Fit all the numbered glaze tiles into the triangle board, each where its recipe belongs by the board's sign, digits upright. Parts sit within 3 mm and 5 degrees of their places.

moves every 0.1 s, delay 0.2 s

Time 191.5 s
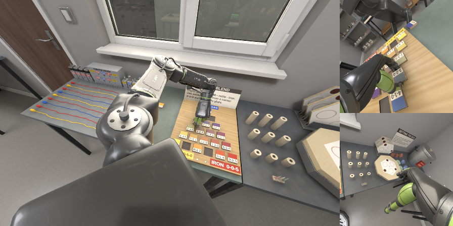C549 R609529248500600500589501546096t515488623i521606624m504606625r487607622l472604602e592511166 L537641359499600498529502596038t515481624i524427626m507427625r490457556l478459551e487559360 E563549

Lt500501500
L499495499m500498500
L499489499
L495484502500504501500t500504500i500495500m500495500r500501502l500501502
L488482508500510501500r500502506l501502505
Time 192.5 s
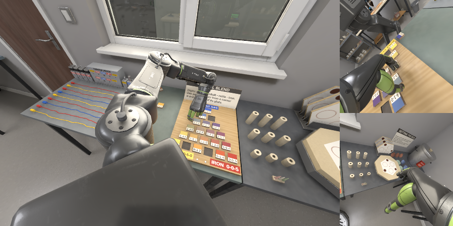C549 R609529248500600500589501546096t515488623i521606624m504606625r487607622l472604602e592511166 L528634365499600498552502585051t515486624i524420626m507420625r490459561l478460555e483555361 E563549

L452498540501542501500r500500502l501500502
L453499541500542501500r500500502
L454499542500542501500l500500501
L456499544501542500500r500501501l500500501
L458499546501542500500r500501501
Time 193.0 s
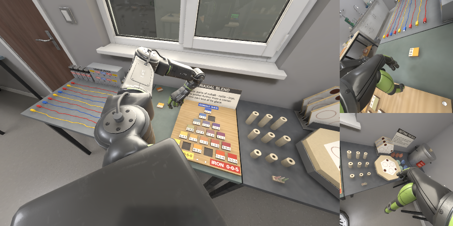C549 R609529248500600500589501546096t515488623i521606624m504606625r487607622l472604602e592511166 L503633386498600499596502527051t515486624i524420626m507420625r490459564l479460558e471552361 E563549

L461499548501542500500
L465499550501542500500
L469500553501542500500
L475501557501542500500
L483504555501540500500
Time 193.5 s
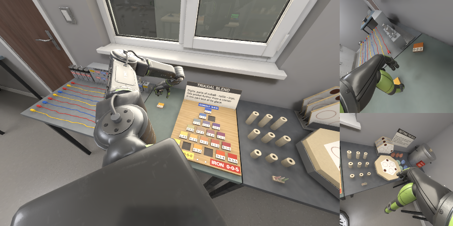C549 R609529247500600500589501546096t515488623i521606624m504606625r487607622l472604602e592511166 L482633411498600499588501453051t515486624i524420626m507420625r490460566l478460559e451553357 E563549

L492508550502535499500
L499511541502528499500
L503510529502520500500
L504507517502513500500
L502503508501506499500
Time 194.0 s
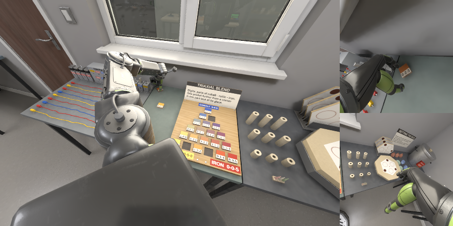C549 R609529247500600500589500546096t515488623i521606624m504606625r487607622l472604602e593511166 L474637438499600500540501409051t515486624i524420626m507420625r490460566l478460559e449554356 E563549

L501500502501502499500
hold
hold
hold
hold
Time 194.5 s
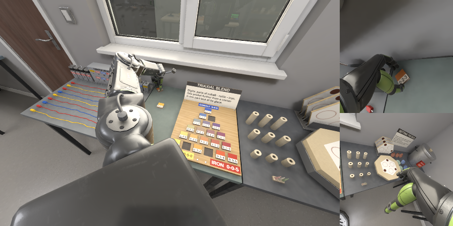C549 R609529247500600500589501546096t515488623i521606624m504606625r487607622l472604602e592511166 L475640443499600501529501404051t515486624i524420626m507420625r490460566l478460559e453555358 E563549

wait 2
L499502499
L499506499
L499509499
L500510499
L500507499
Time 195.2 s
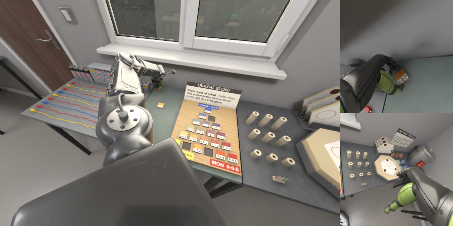C549 R609529247500600500589501546096t515488623i521606624m504606625r487607622l472604602e593511166 L475642443499600501529502404051t515486624i524420626m507420625r490460566l478460559e454556358 E563549

L500503499t500494500i500505500m500506500
Lt500490500m500510500
Lt500495500i500506500m500505500
Lt500502500i500501500m500504500
Lt501495499i499504499m499502499
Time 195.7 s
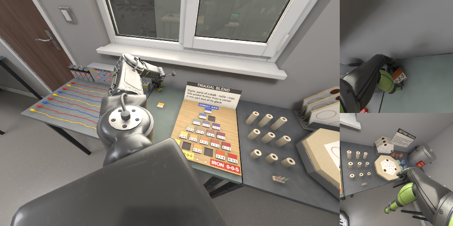C549 R609529247500600500589501546096t515488623i521606624m504606625r487607622l472604602e592511166 L475645443499600501529502404041t515481624i524424626m507427625r490460566l478460559e457557358 E563549

Lt501487498i499506499m499505499r500500497l501500498
L500497498t502481497i499508499m500506498
L500491498m500506498r500500497l501500497
L500483497i499510499m500508498r500500497
L504478489500501499500i499510498l501500498
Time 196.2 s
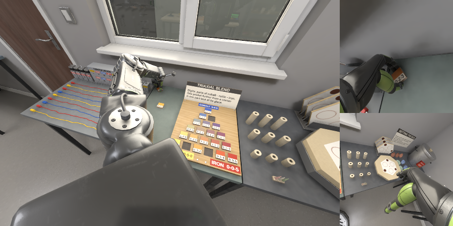C549 R609529247500600500589501546096t515488623i521606624m504606625r487607622l472604602e592511165 L475645443499600501529502404038t515480624i524425626m506428625r490460563l479460557e457557358 E563549

L509477478500503499500t501483496r500500497l500500498
L517479465500506500500
L523483454500508500500r500499497l500500498
L528489446500509500500
L530495441500509500500r500499498l500499498
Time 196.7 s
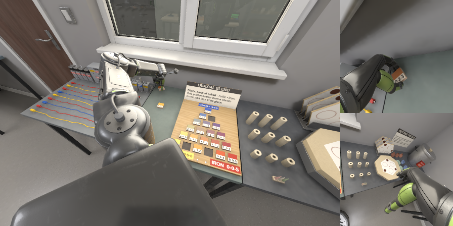C549 R609529247500600500589501546096t515488623i521606624m504606625r487607622l472604602e593511165 L481635432499600502523502403038t514480624i524426625m506428625r490460559l479460554e444554354 E563549

L532499439500510500500
L532500438499510500500e491502494
L532500438499510500500r500499499l500499499e497502498
L532500439499510500500e502501501
L531500438499510500500
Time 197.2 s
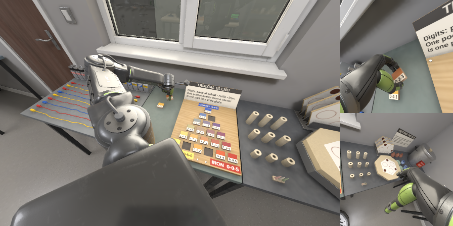C549 R609529247500600500589501546096t515488623i521606624m504606625r487607622l472604602e592511166 L497632402500600503506503400038t514480624i524426625m506428625r490459557l478459552e434553349 E563549

L532500438499510500500
L532500438499510500500
L532500439499510500500
L531500439499510500500
L532499439500511500500e550502518
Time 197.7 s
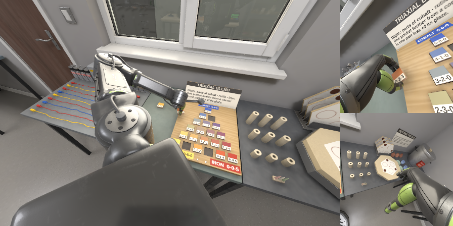C549 R609529248500600500589501546096t515488623i521606624m504606625r487607622l472604602e592511166 L514632369501600502488503401038t514480624i524426625m506428625r490458556l478459551e440554353 E563549

L532499440500510500500
L532498440500510500500
L531500439500510501500
L530501440500510501500
L527504446499509500500e570512490
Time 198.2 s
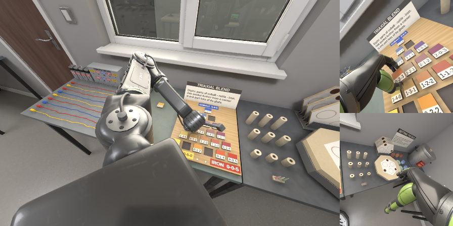C549 R609529248500600499589501546096t515488623i521606624m504606625r487607622l472604602e592511166 L532632337501600502469503405038t514480624i524426625m506428625r490458556l478459551e468556361 E563549

L523506454499508500500e558513486
L517507466500505500500e543512487
L511507477500504500500e528510489
L505504489e513505494
L501501496e504502498
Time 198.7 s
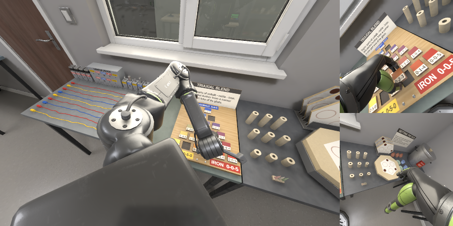C549 R609529248500600500589501546096t515488623i521606624m504606625r487607622l472604602e592511166 L544636314501600502457502410038t514480624i524426625m506428625r490458556l478459551e502563356 E563549

L500500499e500501500
hold
hold
hold
hold
hold
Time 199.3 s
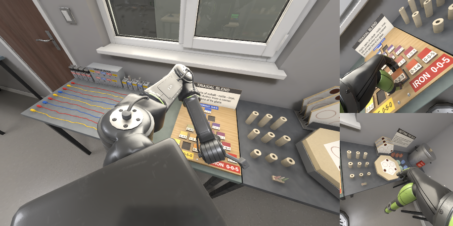C549 R609529248500600500589501546096t515488623i521606624m504606625r487607622l472604602e592511166 L545637312501600502455502411038t514480624i524426625m506428625r490458556l478459551e506565354 E563549

L499499500
hold
L499499500
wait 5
L500502499
L501504499499499500500
L500506499
L500506499
L499506499
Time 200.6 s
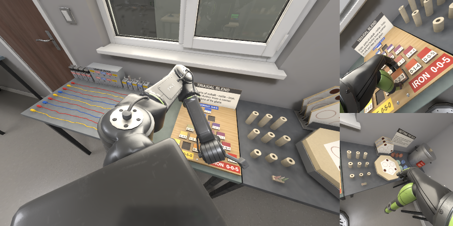C549 R609529248500600500589501546096t515488623i521606624m504606625r487607622l472604602e592511166 L545639312501600501456501410038t514480624i524426625m506428625r490458556l478459551e506566354 E563549

L499505499t503483496r499499499
hold
hold
hold
hold
hold
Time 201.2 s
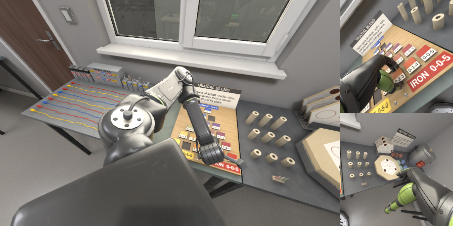C549 R609529248500600500589501546096t515488623i521606624m504606625r487607622l472604602e592511166 L545641312500600501456501410038t515480624i524425625m506428625r490457556l478458551e506567354 E563549

Lt501491499i500505500m500504499
Lt500500499i500501500m500501500
Lt500502500i500498500m500498500
L499500499t500504500i500496500m500496500
Lt500505501i500495500m500493500r500501502l500500501
Li500497500r500502506l500500503
Lt501506501i500499500m500497500r500501504l500501503
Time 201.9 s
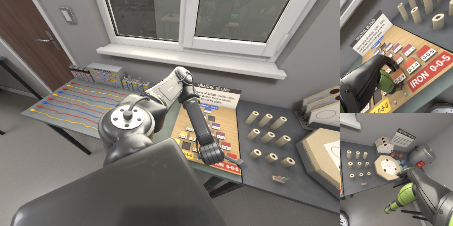C549 R609529248500600500589501546096t515488623i521606624m504606625r487607622l472604602e592511166 L545641312501600501456501410043t514482624i524422626m507424625r490457556l478458551e506567354 E563549

Lt501505500r501503504l501502505
L500496500r501502504l501501503
L499490499501500500500l500500503
L496485503501496500500t500496500i500502500m500502500r500499503l501501503
L492484509501489500500t500489499i499505499m500504499r499499501l501501501e496492504
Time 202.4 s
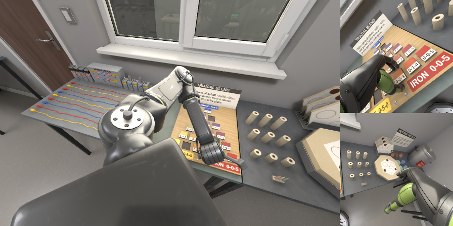C549 R609529248500600500589501546096t515488623i521606624m504606625r487607622l472604602e592511166 L545640311500600501456501410052t515488624i524421626m507420625r491461563l478460557e506567354 E563549

L485485519500479500500t500496500i500502500m500502500r499499502l501501501e492486506
L478488529500469500500t500501500i500499500l500500501e489478508
L472492536500461500500m500499500e479485509
L469496540500456500500e470492510
L466498543500453500500e467489509
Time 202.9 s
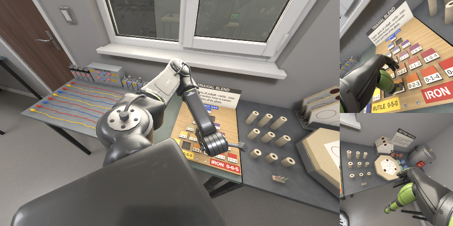C549 R609529248500600500589501546096t515488623i521606624m504606625r487607622l472604602e592511166 L538633321500600501491501400045t515483624i524423625m507423625r490460566l479461559e502560356 E563549

L467498544501453500500e464491508
L467498543501453500500e460493507
L466500542500453500500
L467499543500453500500
L467499543500453500500
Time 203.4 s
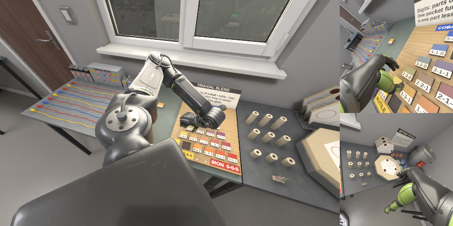C549 R609529248500600500589501546096t515488623i521606624m504606625r487607622l472604602e592511166 L520633344499600501570502429047t515484624i524422625m507422625r490460566l479461560e484556361 E563549

L467499542500453500500
L466499542500453500500
L467498543500453500500
L467499543500453500500
L467500542501453500500
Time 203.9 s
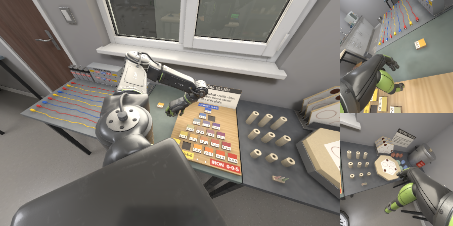C549 R609529248500600500589501546096t515488623i521606624m504606625r487607622l472604602e592511166 L502633367498600499599502510047t515484624i524422625m507422625r490460566l479461560e464555360 E563549

L466502543501453500500
L469504540501456500500
L472509535501461500500
L478511528501469500500e516509503
L485510520501479500500e517509502
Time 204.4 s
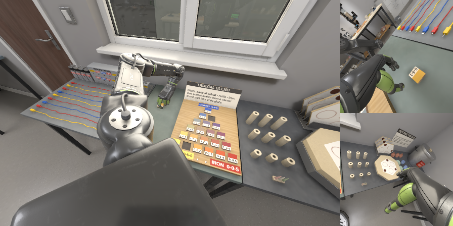C549 R609529248500600500589500546096t515488623i521606624m504606625r487607622l472604602e592511166 L486635390499600498558502581047t515484624i524422625m507422625r490460566l479461560e459556359 E563549

L491507512501487500500e514507501
L495503505
L497500501501498500500
hold
L500498499500500500500
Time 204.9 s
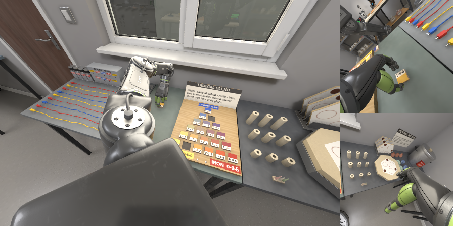C549 R609529247500600500589501546096t515488623i521606624m504606625r487607622l472604602e592511166 L480639398499600498532502595047t515484624i524422625m507422625r490460566l479461560e466560360 E563549

L500498499
hold
hold
hold
hold
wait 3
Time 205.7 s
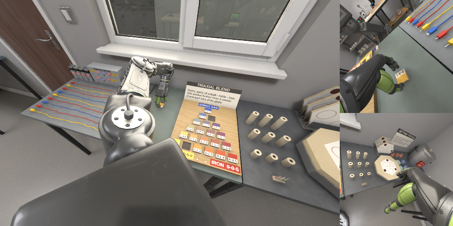C549 R609529247500600500589501546096t515488623i521606624m504606625r487607622l472604602e592511166 L479639398499600498532502595047t515484624i524422625m507422625r490460566l479461560e466560360 E563549

L500498498
hold
L500498498
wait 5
L500504498
L499509497
L499511498
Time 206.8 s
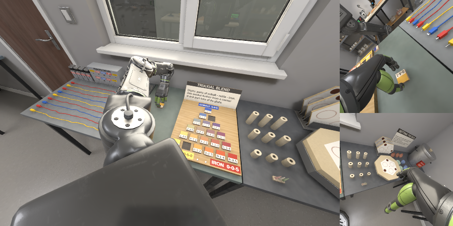C549 R609529247500600500589501546096t515488623i521606624m504606625r487607622l472604602e592511166 L480639398499600498532502595047t515484624i524422625m507422625r490460566l479461560e466560360 E563549

L499509499
L500506499
L500503498t500495500i500505500m500504500
L500501498
Lt500495500i500505500m500504500
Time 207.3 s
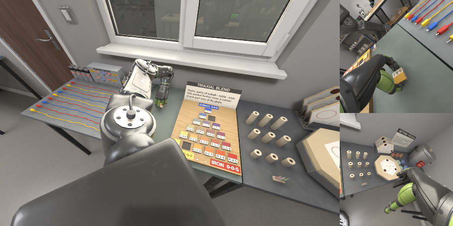C549 R609529247500600500589501546096t515488623i521606624m504606625r487607622l472604602e592511166 L479645397499600498532502595047t515484624i524422625m507422625r490460566l479461560e468563360 E563549

Lt500501500i500501500m500504500
Lt500497500i500502500m500501500
Lt501490498i499505499m500503499r500500498l500500498
Lt501482496i499508498m499505498r500500497l501500497
Lt501482496i499508498m499507498
L499497499i499510498m500508498r500500497l501499497
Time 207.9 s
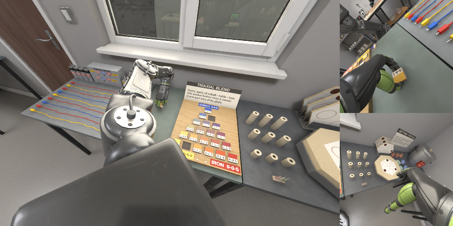C549 R609529247500600500589501546096t515488623i521606624m504606625r487607622l472604602e592511166 L480645397499600498532502595038t515480624i524427625m507427625r490460565l478461559e468563360 E563549

L499490499r500500497
L500483497m500508498l500500498
L504478489r500500497l500500498
L509477479
L515479466r500499497l500499498
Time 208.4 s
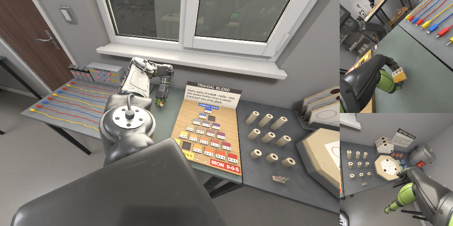C549 R609529247500600499589501546096t515488623i521606624m504606625r487607622l472604602e592511166 L480641396499600498532502595037t515479624i523427625m507427625r490460561l479460555e466561360 E563549

L520483456
L525489448
L528495443r500499499l500499498
L529498440499499499500
L528499440
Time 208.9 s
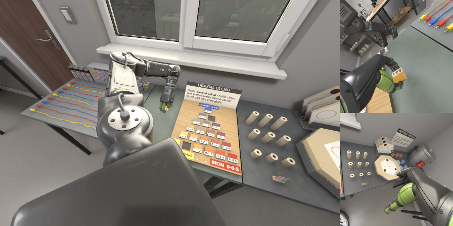C549 R609529247500600500589501546096t515488623i521606624m504606625r487607622l472604602e592511166 L490633376499600499532501595037t515479624i523427625m507427625r490459557l478459552e451555357 E563549

L528500441499499500500r500499499
L528500440
L529500440499499500500
L529501441e520501507
L525505447e525501507
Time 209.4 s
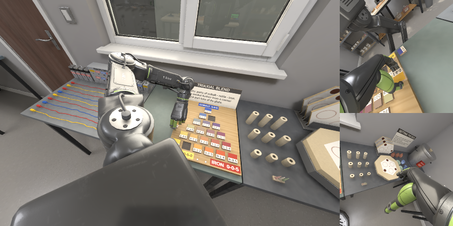C549 R609529248500600500589501546096t515488623i521606624m504606625r487607622l472604602e592511166 L505632345499600499531501595037t515479624i523427625m507427625r490458556l478458551e450555357 E563549

L521507455500499499500
L516508466
L510507477
L505505487
L502502494499500500500
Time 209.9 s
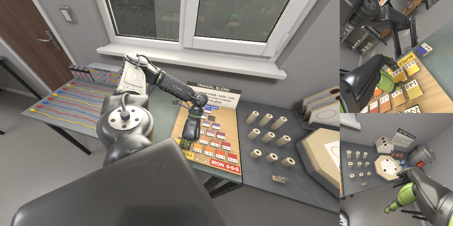C549 R609529248500600500589501546096t515488623i521606624m504606625r487607622l472604602e592511166 L517636322499600499530501595037t515479624i523427625m507427625r490458556l478458551e462557360 E563549

hold
hold
hold
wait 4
L500502500500499500500
L500505501500498500500
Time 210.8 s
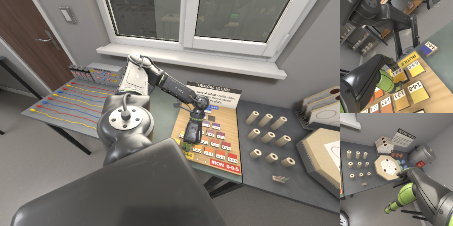C549 R609529248500600500589501546096t515488623i521606624m504606625r487607622l472604602e592511166 L518637320499600498530502596037t515479624i523427625m507427625r490458556l478458551e465558360 E563549

L500506500
L499506499
L499505499
L500504499
hold
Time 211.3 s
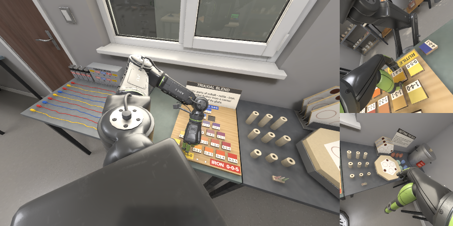C549 R609529248500600500589501546096t515488623i521606624m504606625r487607622l472604602e592511166 L518640320499600498528502596037t515479624i523427625m507427625r490458556l478458551e465558360 E563549

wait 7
L499500499
hold
hold
Lt501491499i500505500m500504499
Lt501500500i500500501m500501500
Lt500502500i500498500m500498500
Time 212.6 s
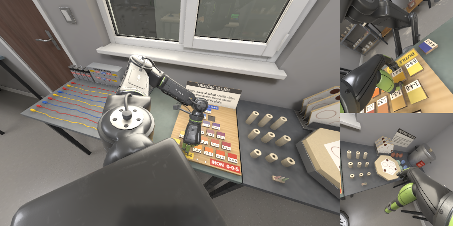C549 R609529248500600500589501546096t515488623i521606624m504606625r487607622l472604602e592511166 L518641320500600498528502596037t515479624i523427625m507427625r490458556l478458551e466559360 E563549

Lt500504500i500496499m500496500
hold
hold
Lt500503500
Lt500504500
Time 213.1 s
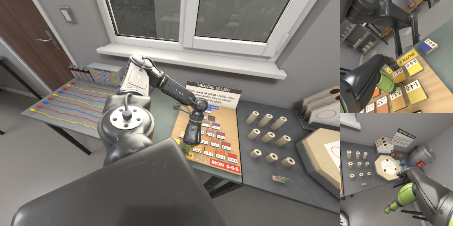C549 R609529248500600500589501546096t515488623i521606624m504606625r487607622l472604602e592511166 L518641320499600498528502596044t515481624i524423625m507422625r490458556l478458551e466559361 E563549

L500496499
L500490499
L498482500r500501502l500501502
L494477501500501500500r500501504l500501503
L490470502500502500500t500499500l501502506
L486461503500503500500r500501506l500501504
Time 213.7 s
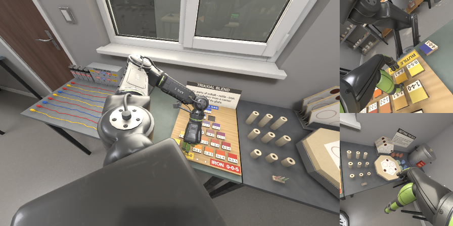C549 R609529248500600500589501546096t515488623i521606624m504606625r487607622l472604602e592511166 L518637320500600498528502596047t515485624i524422625m507422625r490458557l478459551e464558360 E563549

L483455504500504500500l500500502
L480454504500504500500r500501504l500500502
L480459505500504501500
L483467504500504501500r500500502
L487477503500503501500l501500501
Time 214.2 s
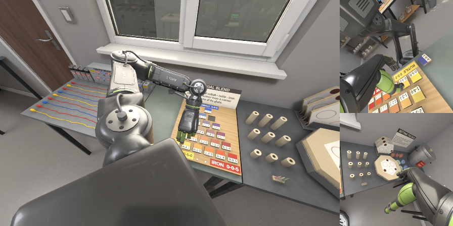C549 R609529248500600500589501546096t515488623i521606624m504606625r487607622l472604602e592511166 L510617323500600498533501594047t515484624i524422625m507422625r490460564l478460557e452553358 E563549

L490485502500502501500l501500501
L494491501
L498495500500501500500l500501501
hold
Ll500500501
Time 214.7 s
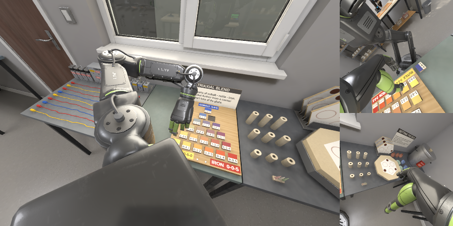C549 R609529248500600500589501546096t515488623i521606624m504606625r487607622l472604602e592511166 L504606325499600498538502593047t515484624i524422625m507422625r490460566l479460559e445552355 E563549

hold
hold
B502498505
B506492518
B512484537
B517478552
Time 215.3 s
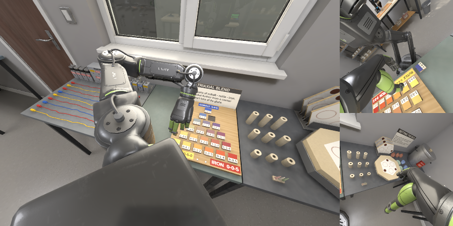C549 R609529248500600500589500546096t515488623i521606624m504606625r487607622l472604602e593511166 L504606325500600498538502592047t515484624i524422625m507422625r490460566l479461560e445552355 E563549

B519475559
L502499499 B519476557
B516480549
B511486534
B504494515
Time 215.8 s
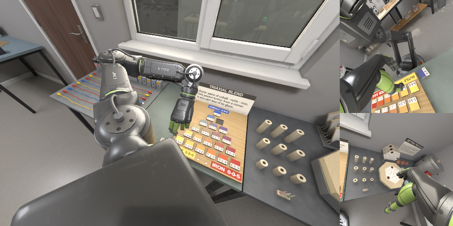C549 R609529247499600500589501546096t515488623i521606624m504606625r487607622l472604602e592511167 L504605325499600498538502592047t515484624i524422625m507422625r490460566l479461560e445552356 E563549

hold
hold
hold
hold
hold
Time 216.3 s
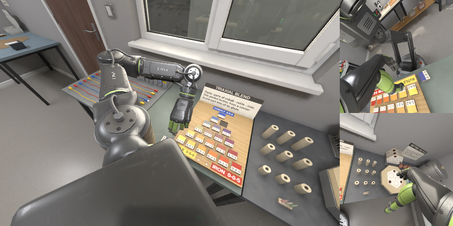C549 R609529247500600500589500546096t515488623i521606624m504606625r487607622l472604602e592511166 L504606325500600498538502592047t515484624i524422625m507422625r490460566l479461560e445552355 E563549

hold
hold
hold
L495505500500501500500
L490513502500502500500
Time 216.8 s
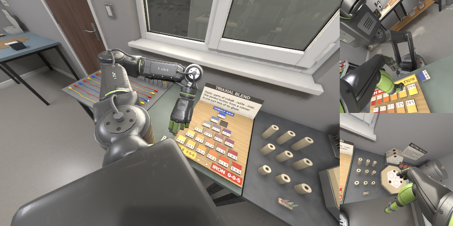C549 R609529248500600500589501546096t515488623i521606624m504606625r487607622l472604602e592511166 L504606325499600498538502592047t515484624i524422625m507422625r490460566l479461560e445552355 E562549

L484527504500504500500
L479540505500505500500
L478551506501506500500
L480555506501505500500
L485546504500504500500
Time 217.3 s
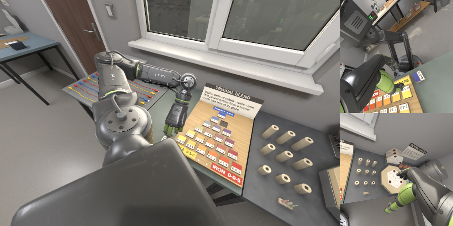C549 R609529248500600500589501546096t515488623i521606624m504606625r487607622l472604602e592511166 L498617327499600498543502590047t515484624i524422625m507422625r490460566l479461560e441553354 E563549

L490532502500503500500
L495517501
L498507499
L499501499
hold
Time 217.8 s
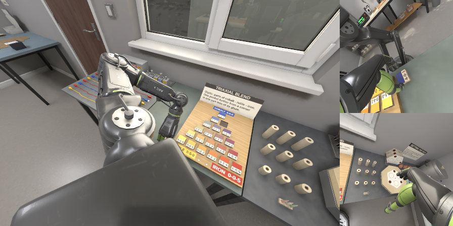C549 R609529248500600500589501546096t515488623i521606624m504606625r487607622l472604602e592511166 L490638329499600498549502587047t515484624i524422625m507422625r490460566l479461560e443554354 E563549

hold
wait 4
L500503499
L499507499500500499500
L499510498
L499510498
